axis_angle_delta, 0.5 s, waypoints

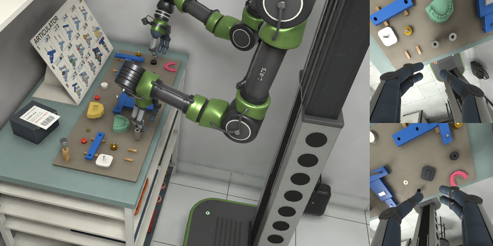R 463 -329 1003, 0 0 -100, -34 -94 0, 31, tips 0 -25 145, 12 24 147, -12 24 147. L 417 74 994, -1 1 -100, -50 -87 0, 32, tips 0 25 146, 12 -24 147, -12 -24 147. Base. Camera 194 1068 1947, 7 -73 -68, -98 -17 8

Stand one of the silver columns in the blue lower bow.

right position: -0.4 0.0 0.2; rotation: -0.45 -0.89 -0.07 0.2; gripper: 3.2; thumb: 0.0 0.0 0.1; index: 0.0 0.0 0.0; middle: 0.0 0.0 0.0
left position: -0.4 0.0 0.1; rotation: -0.44 -0.89 -0.08 0.2; gripper: 3.2; thumb: 0.0 0.0 0.0; index: 0.0 0.0 0.0; middle: 0.0 0.0 0.0
base: 4.2 -1.6 -2.7
